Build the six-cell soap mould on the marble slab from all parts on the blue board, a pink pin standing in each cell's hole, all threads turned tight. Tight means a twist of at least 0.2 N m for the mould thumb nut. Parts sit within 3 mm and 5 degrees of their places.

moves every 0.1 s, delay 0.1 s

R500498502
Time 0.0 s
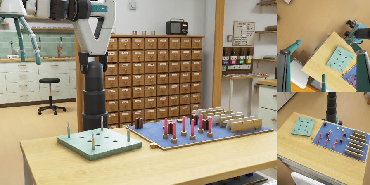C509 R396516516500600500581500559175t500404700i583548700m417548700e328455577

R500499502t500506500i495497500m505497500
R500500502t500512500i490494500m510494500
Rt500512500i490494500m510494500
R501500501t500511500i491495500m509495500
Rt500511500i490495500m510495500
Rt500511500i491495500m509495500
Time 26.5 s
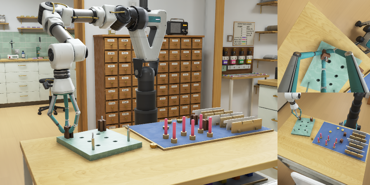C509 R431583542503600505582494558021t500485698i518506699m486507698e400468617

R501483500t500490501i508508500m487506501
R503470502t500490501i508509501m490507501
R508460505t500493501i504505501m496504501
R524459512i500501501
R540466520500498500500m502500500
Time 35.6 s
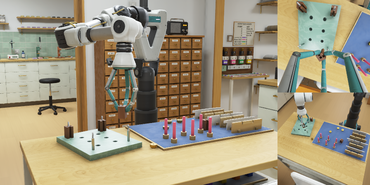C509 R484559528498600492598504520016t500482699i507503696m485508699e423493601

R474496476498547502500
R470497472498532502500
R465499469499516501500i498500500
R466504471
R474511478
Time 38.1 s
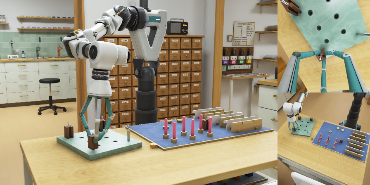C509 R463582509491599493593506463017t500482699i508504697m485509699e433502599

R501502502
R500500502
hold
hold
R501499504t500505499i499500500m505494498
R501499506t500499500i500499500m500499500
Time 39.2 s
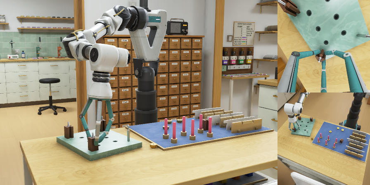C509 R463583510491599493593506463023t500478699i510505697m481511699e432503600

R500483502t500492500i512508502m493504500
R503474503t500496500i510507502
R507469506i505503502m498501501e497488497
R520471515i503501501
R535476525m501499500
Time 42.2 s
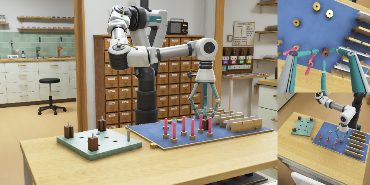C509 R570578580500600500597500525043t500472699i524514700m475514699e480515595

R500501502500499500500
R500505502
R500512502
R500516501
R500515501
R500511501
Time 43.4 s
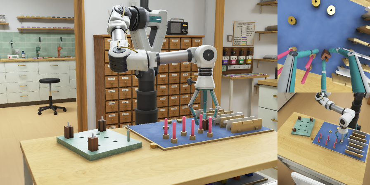C509 R570585580500600500597500526043t500472699i524514700m475514699e480517596

Rt500507500i492496500m507496500
Rt500511500i489494500m510494500
Rt500511500i490494500m510494500
Rt500511501i495497500m510495500
Rt500499500i495498498m504499498
Rt500501498i490496496m509497496
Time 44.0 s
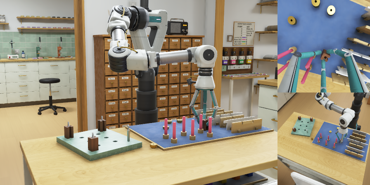C509 R570585580500600500597500526022t500486699i517508701m483508700e480517596

Rt500504497i484493494m513494494
Rt500506497
Ri486495495
R500498501
R500494501
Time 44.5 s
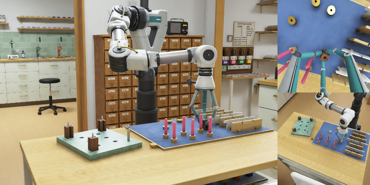C509 R570585580500600500597500526017t500487697i515505699m485506698e480517596

R500487501
R500477501m511497497
R500470501
R501470501
R500476502m510497497
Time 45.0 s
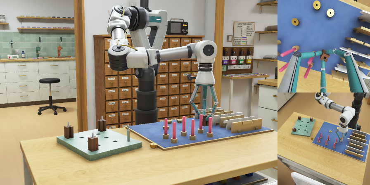C509 R570579580500600500597500526016t500487697i515505699m485505698e480515595

R500485502
R500492501
Ri487495495
hold
hold
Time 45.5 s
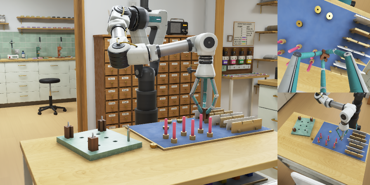C509 R570573580500600500597500526017t500487697i515505699m485505698e480513594

R500492502i488495496
R498485501
R491474496e491484492
R484469491500503500500e483473487
R479471487500514500500e478475488
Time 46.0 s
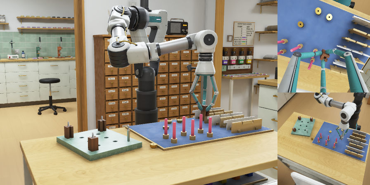C509 R569569580500600500597500526017t500487697i515504699m486505698e479511593

R476480487500528500500
R471489484501540499500
R464493480501546499500m509496497
R457494475500550499500
R452495472500551499500
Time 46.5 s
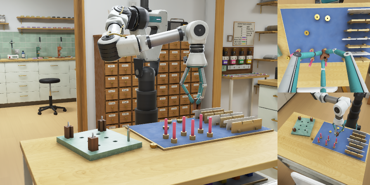C509 R558561572501600500599499484017t500487697i515504699m486505698e468506590

R450495470500552499500
R449495470500553499500
R449495470499553500500
R450494471499553500500e462491508
R451494471498552500500
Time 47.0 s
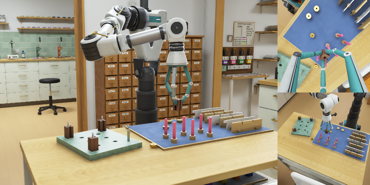C509 R536559559503600499558498418017t500487697i515504699m485505698e450505593

R453495472498552500500
R457496475498551500500m509496497
R461497478498552500500
R466497481498552500500
R470497483498552500500
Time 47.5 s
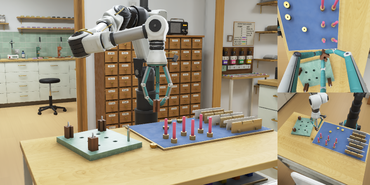C509 R516558546500600495482495402017t500487697i515504699m485505698e438502596

R474497484498553500500
R474498485499550500500
R469500482499536501500e490495503
R463503478m509495497
R465508479
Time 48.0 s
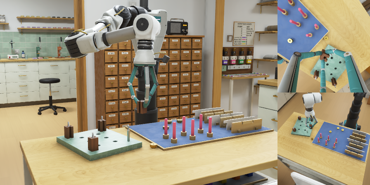C509 R503558538497600495420494440017t500487697i515504699m485505698e434502598

R473514485
R485517492m509496497
R493516497499500500500
R499511501
hold
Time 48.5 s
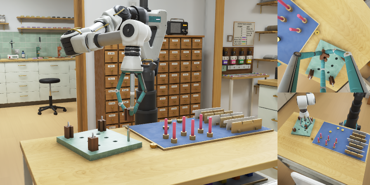C509 R492564531496600495417493444017t500487697i515504699m485505698e429500600

hold
hold
R500502501500499500500
R499506501
R499511501501499499500
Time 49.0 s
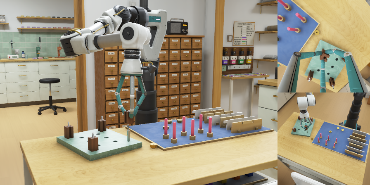C509 R492566531496600494418493444017t500487697i515504699m485505698e429501600

R500513502
R500519502
R501524501
R500528501
R500528501t501505499i487494495m510495497
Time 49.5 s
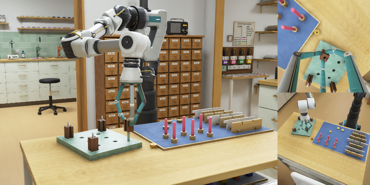C509 R492574531497600495418495443017t500487697i515504699m485505698e430503601

R500522502
R501516502
R500509502
Ri487495496
R500500501m511494497
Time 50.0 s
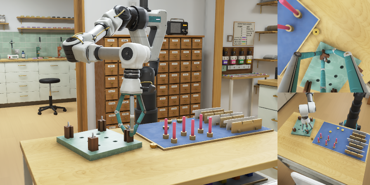C509 R492583531497600495418495443016t500487697i514503698m485505698e431507602

hold
hold
R501500504t500503499i493498498m505497498
R501500506t500501500i500501500m500501500
R501499506t500499500i501500500m499500500
Rt500497500i501500500m498500500
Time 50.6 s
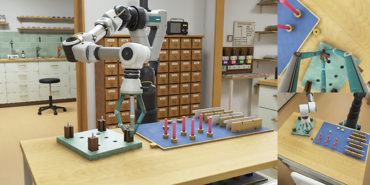C509 R492583532497600495418494443018t500487697i516504699m486507698e430507602

Rt500496500i500501499m496499500
R500497503t500497500i501501499m495499500
R500491502t500490501i508507500m488504501
R500484502t500490502i508509501m486506502
R502475502t500492502i505507501m491507501
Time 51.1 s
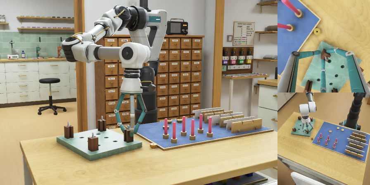C509 R492582533497600495418494443033t500478698i522509699m478509699e430507603

R506470504t500496501m499503500
R520471508i500501500m502501500
R535476513500499501500
R551483519500492500500e528507489
R559487521501483500500e533508488
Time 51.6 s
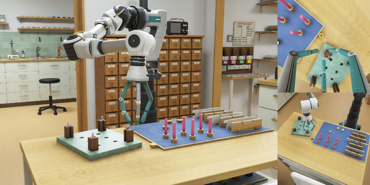C509 R499571535497600495419494442044t500472699i525514699m475514699e432505601

R565490524501473499500e537508488
R569492525501468500500e542509488
R572493526501468500500
R572494526501472500500
R572495526501475499500
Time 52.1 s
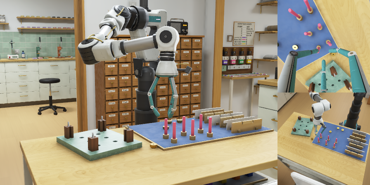C509 R529568545499600496448495415044t500472699i525514699m475514699e449509595

R571495526501476499500
R572495526501476500500
R572494526501476500500
R572494526501476500500e559494498
R571494526501476500500e559491500
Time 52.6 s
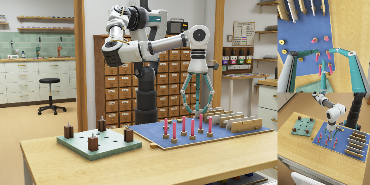C509 R561566556500600498483498402044t500472699i525514699m475514699e475511593

R572495526501475500500e561489504
R572496526501473500500e563488508
R571497526501467500500e563484511
R569500525501463500500
R567505524500471500500
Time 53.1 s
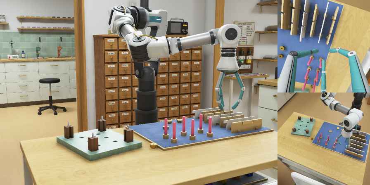C509 R592565567500600500526500403044t500472699i525514699m475514699e503506595

R563512523500484499500
R550521519
R535527513499499499500
R518527507
R507521504
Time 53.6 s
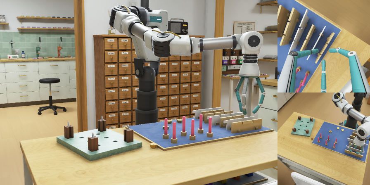C509 R615573575500600501545501410044t500472699i525514699m475514699e527502605

R501513502
R499506501
hold
hold
hold
R500503502t500502500i498499500m502499500
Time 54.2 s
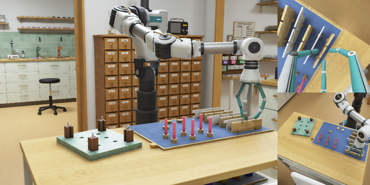C509 R616578575500600500544500410044t500472699i525514699m475514699e529504608

R499508501t500504500i496498500m504498500
R499514501t500504500m504498500
R499518501t500504500i496498500m504498500
R500518502t500500501i500501500m501500500
R500515502t500504499i494497498m506496498
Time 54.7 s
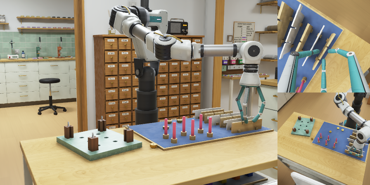C509 R616582575500600500544500410035t500476699i521512699m479512699e530506609

R500508501t500502500i499499500m502499500
Rt500505499i496497499m504497499
R500500501t500509497i490494497m510494497
Rt500501500i499500500m501500500
R500499502t500497502i503502502m496502502
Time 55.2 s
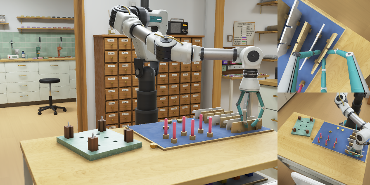C509 R616587575500600500544500410021t500483698i515508698m486508698e530507610

hold
Rm497502501
Rt500504500i498499500m503499500
Rt500506499i496497500m505498500
Rt500506499
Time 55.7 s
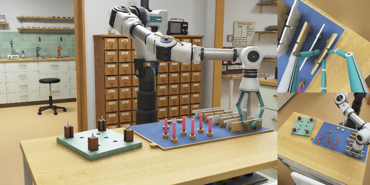C509 R616587575500600500544500410027t500481700i517510699m483510700e530507610

Rt500506500i496498500m504497500
Ri496498500m504497500
Rt500504500i496498500m504497500
Rt500501500i496497500m505497500
Ri496497500m505497500
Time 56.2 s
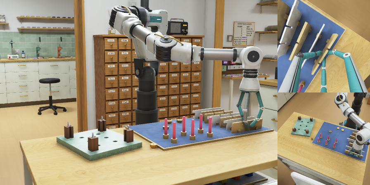C509 R616587575500600500544500410012t500488700i511507700m490506700e530507610

Ri495497500m505496500
Rt500501499i500500499m505496499
Rt500505498i497498498m504497498
Rt500510497i493495497m508495496
Rt500514495i487492495m511492494
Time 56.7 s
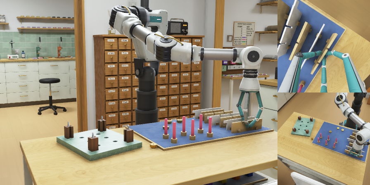C509 R616587575500600500544500410006t500487700i507505699m495504700e530507610

Rm510491494
R500498502t500512496i490492495
R500493502t500511497m510490495
R500486501i491491495
R500475501e498488493
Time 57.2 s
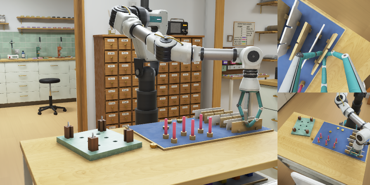C509 R616587575500600500544500410003t500489699i505505699m496504699e530507610

R499467501t500512496i490493496m511492495
R499467501
R499474502
R500483502
hold
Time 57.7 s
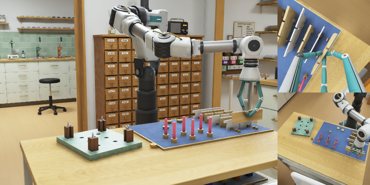C509 R616575575500600500544500410003t500489700i505505699m496504699e528503607

R500496501
R500498501
hold
hold
R498493501
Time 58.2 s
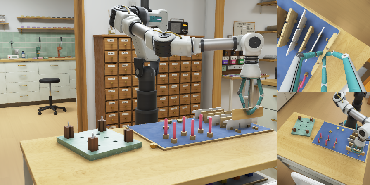C509 R616573575500600500544500410003t500489700i505505699m496504699e529502606

R494486500
R481477496
R466473492500501500500
R448475486501506500500e449504472
R435481482501512500500
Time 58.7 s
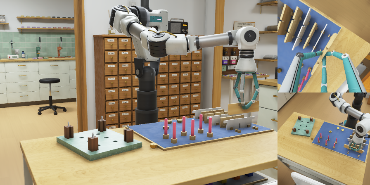C509 R608566573501600500544499410003t500489700i505505699m496504699e522502602

R427487480502519500500
R425492480502524500500
R425495480502524500500
R426497480501521500500e432504490
R426497480501518500500e429491489
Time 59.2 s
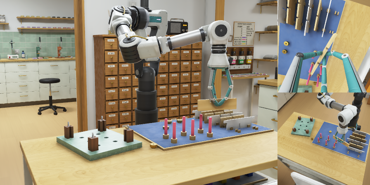C509 R577562564502600501515501401003t500489700i505505699m496504699e493507592

R425498480501517500500e428487492
R425498480501517500500
R425498480501517500500
R426498480501517499500
R426498479501517499500
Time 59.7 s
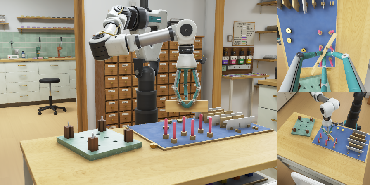C509 R544561554503600501489502401003t500489700i505505699m496504699e461504590

R425498479501517499500
R425497479501517500500
R425497480501517500500e445477516
R426497480501517500500
R425498480500517499500
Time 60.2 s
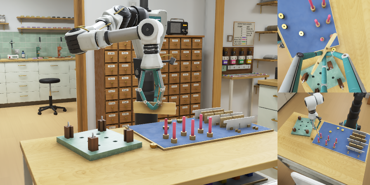C509 R511561544505600502463504407003t500489700i505505699m496504699e435498596

R426498480500517499500
R425498480500518499500
R425497480500520499500
R425498480500525499500
R425499480499528499500
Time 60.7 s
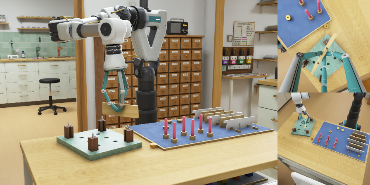C509 R478561535507600501439505421003t500489700i505505699m496504699e415486605

R428502481499522499500t500511496i489492495
R433505482
R447510486
R463515490
R480518496
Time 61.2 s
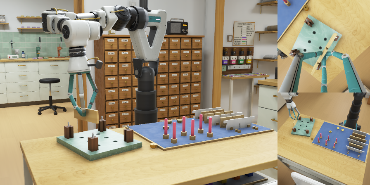C509 R449564526509600498422506437003t500489700i505505699m496504699e406476612

R492517499
R499511502
R501505502
hold
hold
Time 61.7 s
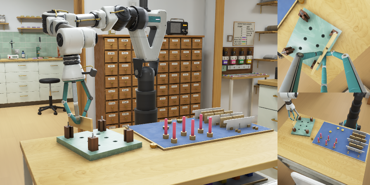C509 R446570525509600498422505437003t500489700i505505699m496504699e406478612

hold
R501500501500501500500
R501501501
R501502501500501501500
R500502501500501501500
R500503501
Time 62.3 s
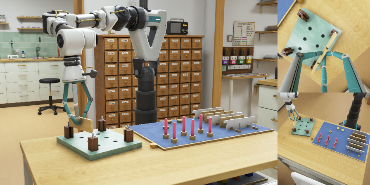C509 R446571525508600498422505438003t500489700i505505699m496504699e406478611

R500503501
hold
R500501502500499500500
R500500501499498500500
R500500501
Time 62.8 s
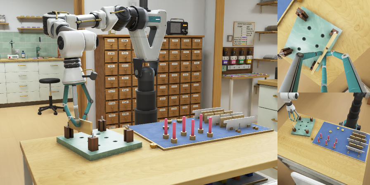C509 R446573525508600498422505438003t500489700i505505699m496504699e407479611

R500501502
R501502502500500500500
R501502503501500501500
R501501502502501501500
R500500502502501501500
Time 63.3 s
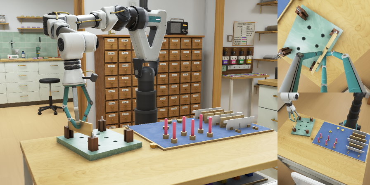C509 R446574525507600499422505437003t500489700i505505699m496504699e407480611

R500499502502501501500
R499499501501501501500
R500499501501501501500
R500500500501501502500
R502500500501500502500
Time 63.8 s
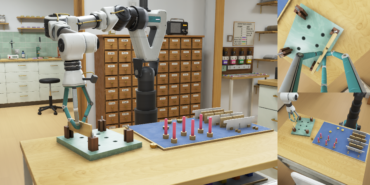C509 R445575525506600501421505439003t500489700i505504699m496504699e408482610

R502500500
R501500501501499501500
hold
hold
hold
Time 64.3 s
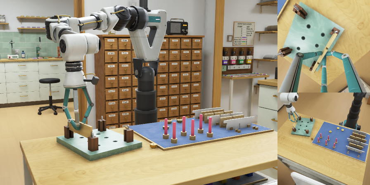C509 R446575525504600503422505438003t500489700i505505699m496504699e410484609

hold
R501501502
R501505502
R501508502
R500508502
R500505502
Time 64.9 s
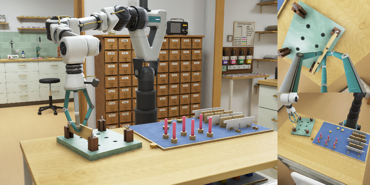C509 R446578525504600503422505438003t500489700i505505699m496504699e411485609

hold
hold
R501498500
hold
R502499500
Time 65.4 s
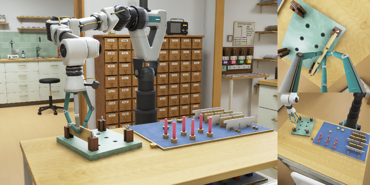C509 R446579525504600503422505438003t500489700i505505699m496504699e411486608

R500500501
R500502502
R500505502
R500509502
R500510502
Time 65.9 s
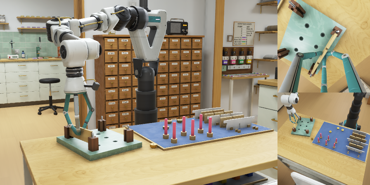C509 R446581525504600503422505438003t500489700i505504699m496504699e411486608

R501509502
R501506502
R500503502
hold
hold
